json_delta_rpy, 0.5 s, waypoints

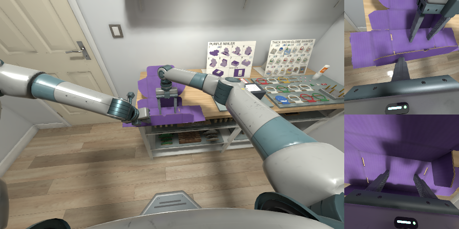R 655 -30 817, -24 0 -97, 1 -100 0, 88. L 558 90 854, 43 -27 -86, -6 -96 27, 0. Base. Head -6 49. Camera 129 -7 1390, 66 -6 -75, -10 -100 0

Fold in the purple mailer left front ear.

{"right": {"position": {"x": -0.6, "y": 1.0, "z": -17.2}, "rotation": {"roll": 0.1, "pitch": 0.1, "yaw": 0.1}}, "left": {"position": {"x": -22.4, "y": 62.3, "z": -15.6}, "rotation": {"roll": -17.3, "pitch": 18.7, "yaw": -8.7}}, "base": {"forward": -0.2, "left": 0.0, "turn_left": 0.0}, "head": {"pan": 0.2, "tilt": -0.1}}
